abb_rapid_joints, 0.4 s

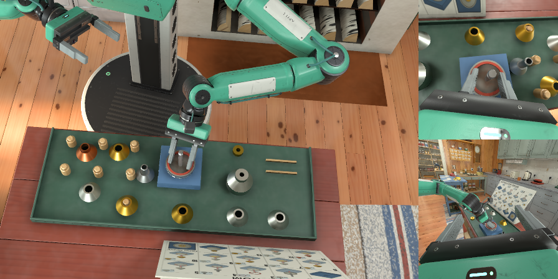R joints 77 45 -75 144 26 -32 -132, 408 39 317, 35 93 -7, 91 -32 25, 110. L joints 53 66 -65 131 -139 72 60, 539 281 67, 61 -6 -79, -10 -99 -1, 43. Torso joints 565. Base. Camera 1094 403 1233, -48 -5 -88, -22 97 7
T_ROB_R: MoveAbsJ [77.5,45.0,-75.2,143.9,25.5,-31.7,-132.4], vmax, fine, tool0;
T_ROB_R: g_MoveTo 110.0;
T_ROB_L: MoveAbsJ [53.0,66.2,-64.9,131.4,-139.3,72.1,60.2], vmax, fine, tool0;
T_ROB_L: g_MoveTo 42.6;
Set_torso [564.8];
Set_base [0.0,0.0,0.0];

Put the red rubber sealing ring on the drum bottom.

T_ROB_L: MoveAbsJ [52.3,66.2,-65.2,131.2,-140.1,71.6,60.4], vmax, fine, tool0;
T_ROB_L: g_MoveTo 46.5;
Set_base [-0.2,0.0,0.0];
